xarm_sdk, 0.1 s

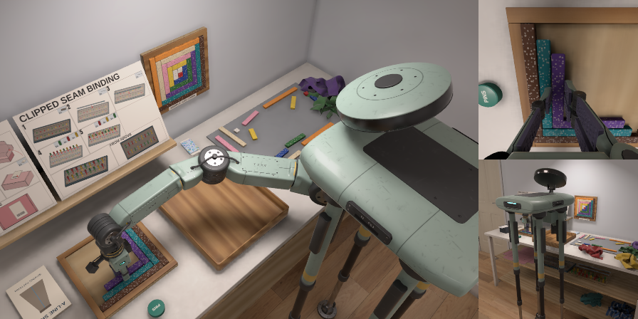R 445 632 46, 0 0 -100, 100 9 0, 21. Base. Camera -213 710 1203, 52 -42 -74, -61 -79 2
arm.set_servo_cartesian([444.7, 631.9, 45.7, -180.0, -0.1, 95.2])
arm.set_gripper_position(146)
base.move(0.0, 0.0, 0.0)

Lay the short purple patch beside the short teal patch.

arm.set_servo_cartesian([443.3, 630.4, 45.1, -179.9, 0.0, 95.1])
arm.set_gripper_position(76)
base.move(-0.2, 0.0, 0.0)
